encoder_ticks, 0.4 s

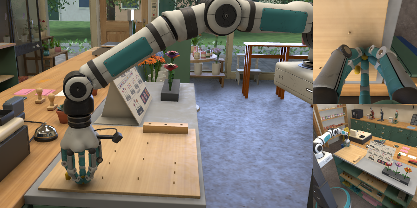R joints -9 76 44 0 59 -17, 774 112 30, 0 0 -100, 90 44 0, 13, tips 0 -15 147, 13 -4 148, 8 11 147, -8 12 148, -14 -5 147. Torso joints 822. Base. Camera 656 960 484, -9 -95 -29, -100 9 1
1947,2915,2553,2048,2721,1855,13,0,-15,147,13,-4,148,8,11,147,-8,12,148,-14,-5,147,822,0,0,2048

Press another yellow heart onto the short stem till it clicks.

1947,2915,2553,2048,2721,1855,0,0,-3,141,1,0,139,-1,-2,138,2,-2,139,1,0,138,822,0,0,2048
